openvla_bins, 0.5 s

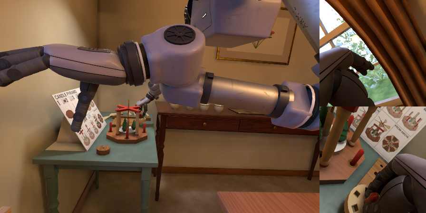R -134 69 1235, -7 98 20, -97 -2 -25, 6, tips 15 33 124, 21 55 126, 5 54 125, -11 40 60, -27 38 55. L -179 -2 266, -67 73 14, 71 57 42, 96, tips 15 12 123, 26 -105 124, 5 -106 125, -16 -106 122, -40 -102 103. Base. Camera 406, 7 -98 -20

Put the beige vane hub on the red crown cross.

75 69 93 124 165 135 0 129 132 126 128 126 127 128 128 128 128 129 126 128 129 125 128 128 128 128 128 128 255 128 128 128 128 128 128 128 128 128 128 128 128 128 128 128 128 128 128
